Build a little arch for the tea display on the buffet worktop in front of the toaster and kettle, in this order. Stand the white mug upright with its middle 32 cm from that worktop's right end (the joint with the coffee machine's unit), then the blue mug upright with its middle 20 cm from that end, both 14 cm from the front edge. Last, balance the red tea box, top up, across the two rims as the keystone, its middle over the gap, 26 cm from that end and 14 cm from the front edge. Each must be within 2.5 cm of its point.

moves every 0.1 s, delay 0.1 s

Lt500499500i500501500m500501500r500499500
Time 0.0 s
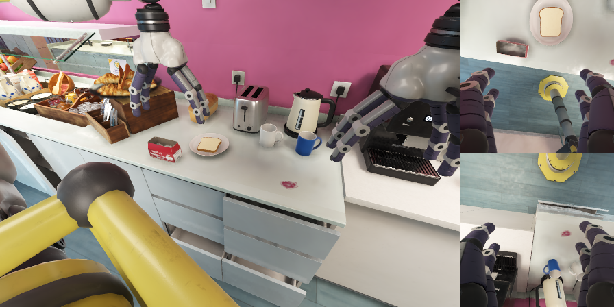C538 R593578346500600500402500522202t529383735i529616735m471616735r471384735e641511239 L445578406500600500598500478202t529617735i529383734m471383734r471617734e342500349

L503501501500498500500t500488500i500512500m500512500r500488500
L507502504501494500500i500512500m500512500r500488500
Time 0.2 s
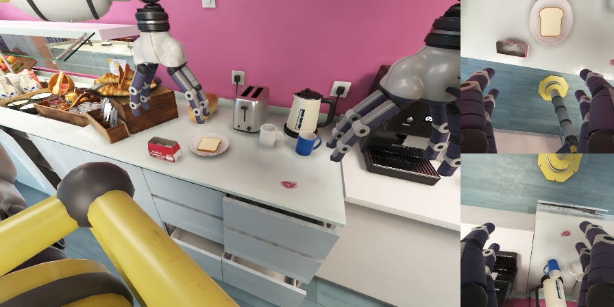C538 R593578346500600500402500522202t529383735i529616735m471616735r471384735e641512239 L445578406500600500598500479202t529616735i529384735m471384735r471616735e342500349

L512503506501489500500t500490500i500511500m500511500r500489500
L515503507501484499500t500494500i500511500m500511500r500489500
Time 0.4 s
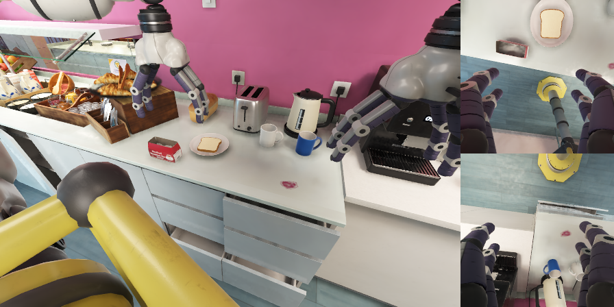C538 R593578346500600500402500522202t529383735i529616735m471616735r471384735e641511239 L447579407500600501599500487183t529605735i529396735m471396735r471604735e345497349

L518504509502481498500t500495500i500511500m500511500r500489500
L520505510502481498500t500494500i500511500m500511500r500489500
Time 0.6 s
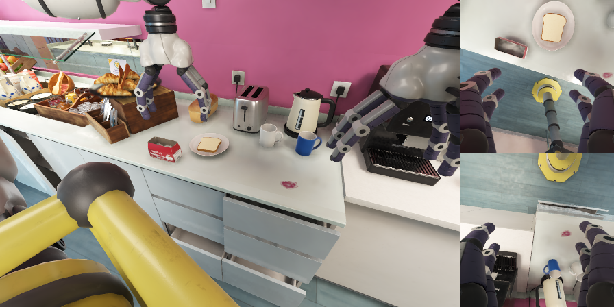C538 R593578346500600500402500522202t529383735i529616735m471616735r471384735e641511239 L450579409500600501600500497175t529602735i529401735m471401735r471599735e347495349

L522505511502482498500t500493500i500511500m500511500r500489500
L524505512503481498500t500492500i500511500m500511500r500489500
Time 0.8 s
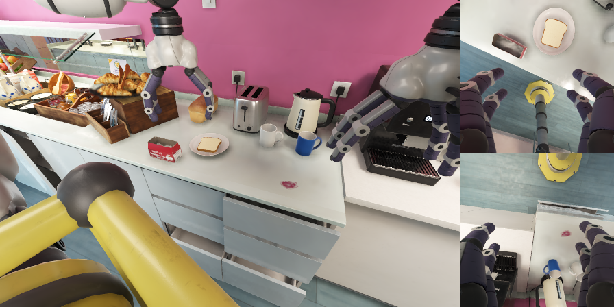C538 R593578346500600500402500522202t529383735i529616735m471616735r471384735e641511239 L454580411500600502599499511164t529598735i529408735m471408735r471592735e351492349

L526505512503481497500t500492500i500511500m500511500r500489500
L525505512503481497500t500492500i500511500m500511500r500489500
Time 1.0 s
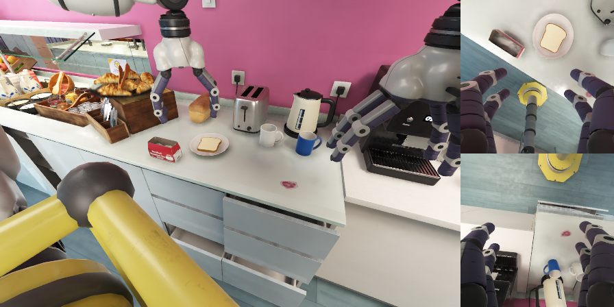C538 R593578346500600500402500522202t529383735i529616735m471616735r471384735e641511239 L459581413500600504597499525152t529592735i529415735m471415735r471585735e357487350

L525506513502481497500t500491500i500512500m500512500r500489500e520493508
L525506512502481497500t500491500i500512500m500512500r500488500e515502513
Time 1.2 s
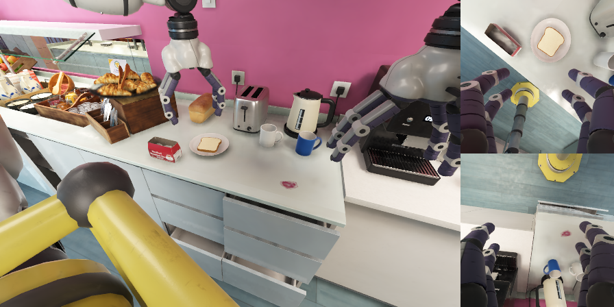C538 R593578346500600500402500522202t529383735i529616735m471616735r471384735e641511239 L465583416501600506592497539140t529587735i529422735m471422735r471578735e363484350

L525506513502481496500t500491500i500512500m500512500r500488500e515502512
L525506512502481496500t500491500i500512500m500512500r500488500e514504513
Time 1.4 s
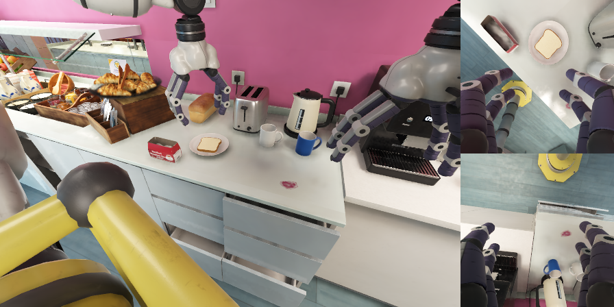C538 R593578346500600500402500522202t529383735i529616735m471616735r471384735e641511239 L470584419501600506586495552126t529581735i529429735m471429735r471571735e367483353

L525505512503481496500t500490500i500510500m500510500r500489500e513505514
L525506513503481496500t500490500i500505500m500505500r500495500e512509517
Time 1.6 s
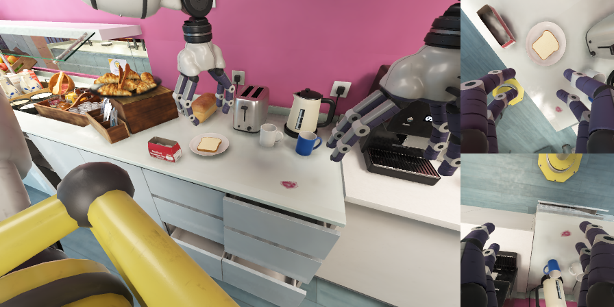C538 R593578346500600500402500522202t529383735i529616735m471616735r471384735e641511239 L477585422503600509575492566110t529573735i529438735m471438735r471562735e373484357

L524506512502482496500t500490500i500504500m500504500r500496500e513508516
L524506512501482496500t500489500i500502500m500502500e513511517
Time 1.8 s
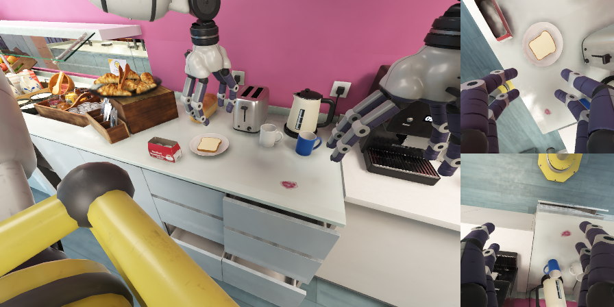C538 R593578345500600500402500522202t529383735i529616735m471616735r471384735e641511239 L481586424503599510567491573103t529568735i529440735m471440735r471560735e375484359

L525505512502482496500t500498499i500507499m500507499r500493499e514509515
L525506512502481496500t500490498i500518497m500518497r500482497e513511516
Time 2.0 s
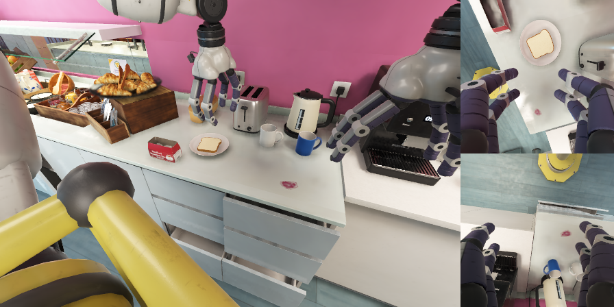C538 R593578346500600500402500522202t529383735i529616735m471616735r471384735e641511239 L486587427504599511556489582095t529562735i529441735m471441735r471559735e378486363

L525505512502481496500t500495499i500505499m500505499r500495499e514509515
L524506512501481496500t500497501i500494501m500494501r500506501e514512516
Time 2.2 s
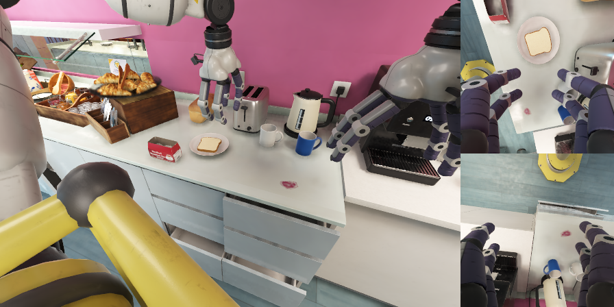C538 R593578346500600500402500522202t529383735i529616735m471616735r471384735e641511239 L491589429504599513543487589081t529558734i529452733m471452733r471548733e382488366

L524506513502482495500t500502501e515509513
L524507512502482495500e516506510
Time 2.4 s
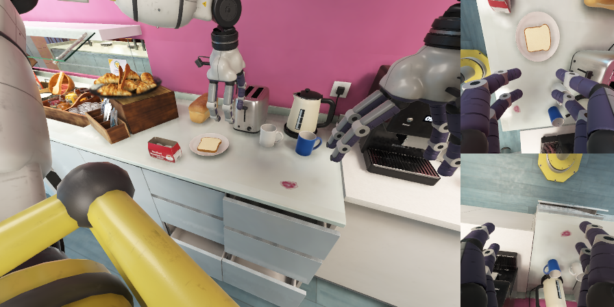C538 R593578346500600500402500522202t529383735i529616735m471616735r471384735e641511239 L496590432504599514530486594086t529557734i529446734m471446734r471554734e386490369

L524505512502482495500e516508512
L525505512501482495500e516510513
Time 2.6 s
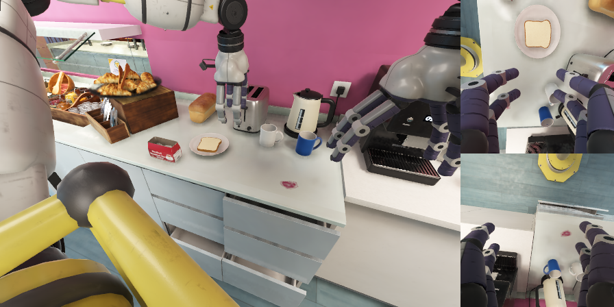C538 R593578346500600500402500522202t529383735i529616735m471616735r471384735e641511239 L502591435505599516513484598091t529558734i529442735m471442735r471558735e392492373

L525506513501481495500e516513514
L525507513501482495500e516513513
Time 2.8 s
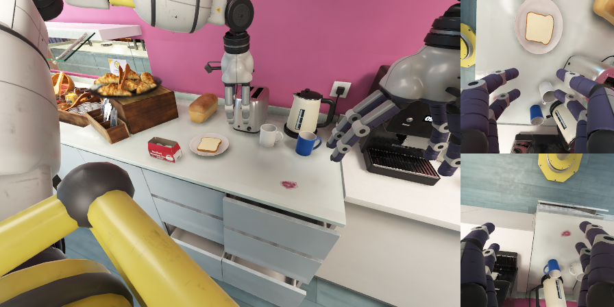C538 R593578345500600500402500522202t529383735i529616735m471616735r471384735e641511239 L508593438506598517499484599091t529558734i529442735m471442735r471558735e396494376

L525506512502482495500e515515514
L525506512502482495500e517509511
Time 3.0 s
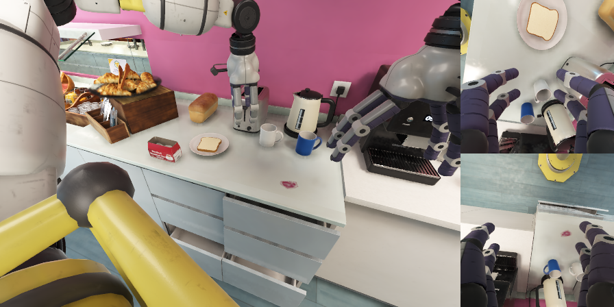C538 R593578346500600500402500522202t529383735i529616735m471616735r471384735e641511239 L512593440506598517488483598091t529558734i529442735m471442735r471558735e398495377

L525507512501481494500e517509510
L525508512501482494500e517511510
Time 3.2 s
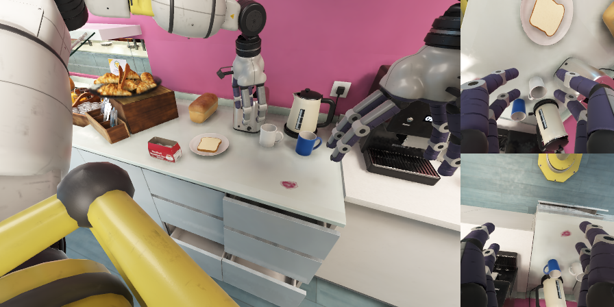C538 R593578346500600500402500522202t529383735i529616735m471616735r471384735e641511239 L518595443507598519470484594091t529558734i529442735m471442735r471558735e405498381

L524508512501482494500e518509508
L524509512501482494500e519507506
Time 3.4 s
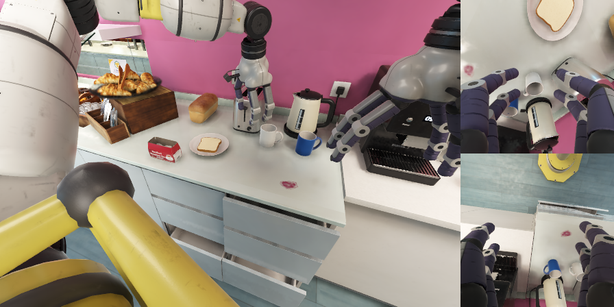C538 R593578345500600500402500522202t529383735i529616735m471616735r471384735e641511239 L523597446508598520457485589091t529558734i529442735m471442735r471558735e409500382

L524509511501481494500e517512509
L523511512502481494500e517513509
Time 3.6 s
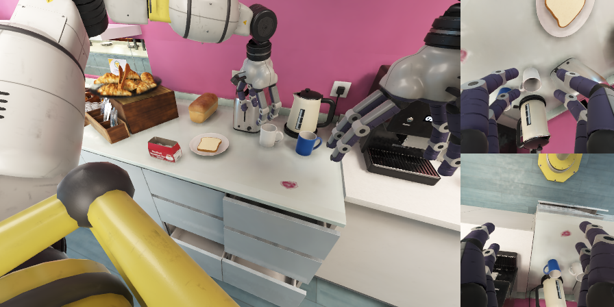C538 R593578346500600500402500522202t529383735i529616735m471616735r471384735e641511239 L527598448508597521448486584091t529558734i529442735m471442735r471558735e411501383

L523512512501482494500
L523513511501483494500
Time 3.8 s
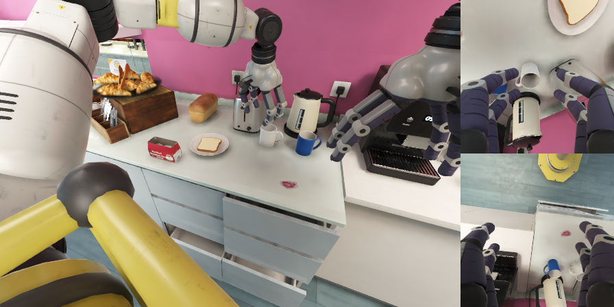C538 R593578345500600500402500522202t529383735i529616735m471616735r471384735e641511239 L532601450509597523436487576091t529558734i529442735m471442735r471558735e416504385

L522514510501482494500
L519516509501482494500
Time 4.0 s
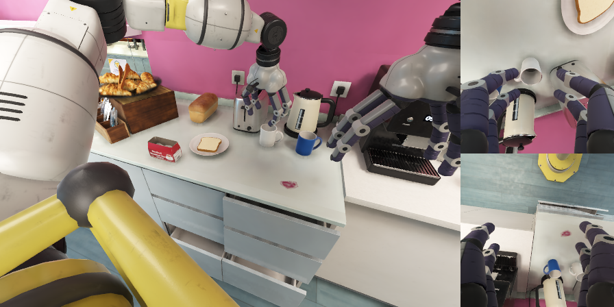C538 R593578346500600500402500522202t529383735i529616735m471616735r471384735e641511239 L538604453509597524424491564091t529558734i529442735m471442735r471558735e423505386

L515517508501482493500e509509505
L511517506501482493500e501516509
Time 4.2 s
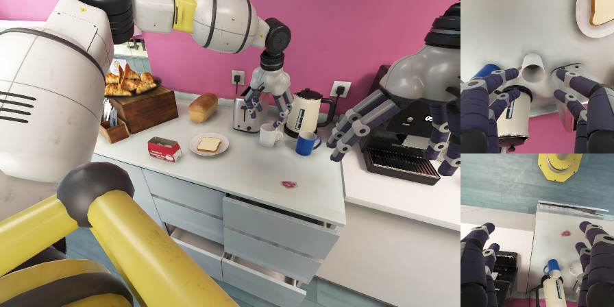C538 R593578345500600500402500522202t529383735i529616735m471616735r471384735e641511239 L541607454509596526417493556091t529558734i529442735m471442735r471558735e426505386

L506516504501485494500e498513508
L503514502501489495500e498506504
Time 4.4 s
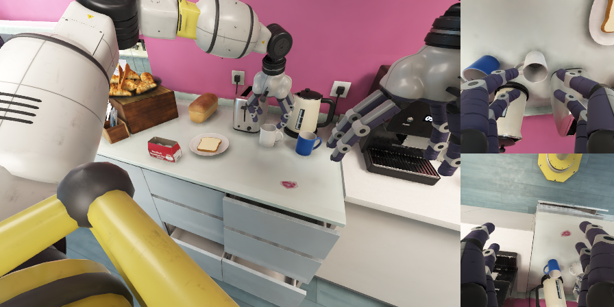C538 R593578345500600500402500522202t529383735i529616735m471616735r471384735e641511239 L543611456510596527409498542091t529558734i529442735m471442735r471558735e427509388

L501509500501494497500
hold
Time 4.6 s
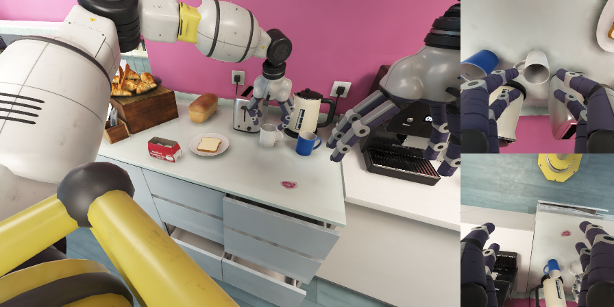C538 R593578346500600500402500522202t529383735i529616735m471616735r471384735e641512239 L543614456511595529407499537091t529558734i529442735m471442735r471558735e427510389

L500500500500500499500
hold
